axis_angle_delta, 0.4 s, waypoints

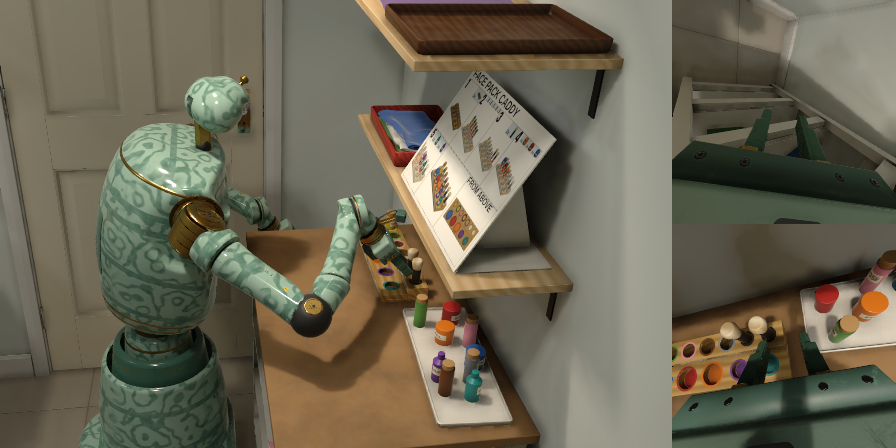R 621 -181 896, 66 4 -75, 2 -100 -3, 42. L 410 333 623, 57 0 -82, 82 0 57, 35. Base. Camera 154 -1751 1896, 16 86 -48, 99 -16 4

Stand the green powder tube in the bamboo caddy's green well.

right position: -0.2 -9.7 -2.1; rotation: -0.10 0.01 -0.99 4.0
left position: 0.0 0.0 0.0; rotation: 0.78 0.39 0.49 0.1
base: 0.0 0.0 0.0
